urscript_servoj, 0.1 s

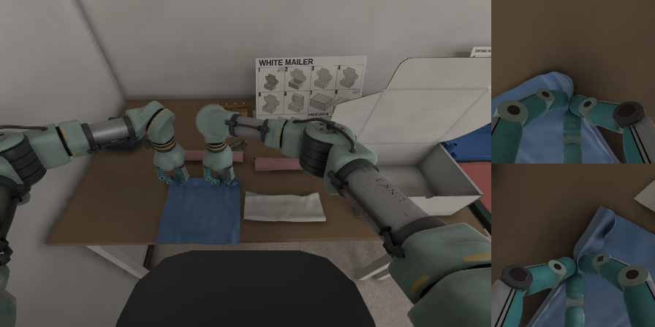R joints 75 -5 -91 60 110 -100 -83, 523 84 40, -4 0 -100, -100 0 4, 6, tips 0 -6 145, 10 8 147, -11 8 147. L joints 76 38 -93 88 -128 96 22, 523 227 41, -4 0 -100, 100 -1 -4, 5, tips 0 5 144, 11 -8 147, -11 -8 147. Torso joints 394. Base. Head 0 50. Camera 104 2 624, 64 0 -77, 0 -100 0
servoj([1.3024, -0.0848, -1.5896, 1.0439, 1.9132, -1.7507, -1.4559]) # right
rq_move(244) # right
set_thumb([0.000, -0.006, 0.145]) # right
set_index([0.010, 0.008, 0.147]) # right
set_middle([-0.011, 0.008, 0.147]) # right
servoj([1.3230, 0.6674, -1.6160, 1.5426, -2.2402, 1.6695, 0.3839]) # left
rq_move(246) # left
set_thumb([0.000, 0.005, 0.144]) # left
set_index([0.011, -0.008, 0.147]) # left
set_middle([-0.011, -0.008, 0.147]) # left
set_torso([0.394])
set_base([0.000, 0.000, 0.0000])
set_head([0.0012, 0.8720])

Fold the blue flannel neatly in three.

servoj([1.2965, -0.1146, -1.5741, 0.9437, 1.8674, -1.7268, -1.5335]) # right
rq_move(255) # right
set_thumb([0.000, -0.001, 0.142]) # right
set_index([0.011, 0.006, 0.146]) # right
set_middle([-0.010, 0.006, 0.146]) # right
servoj([1.3187, 0.6368, -1.6088, 1.4669, -2.2462, 1.6366, 0.3560]) # left
rq_move(255) # left
set_thumb([0.000, 0.001, 0.142]) # left
set_index([0.010, -0.006, 0.147]) # left
set_middle([-0.010, -0.006, 0.146]) # left
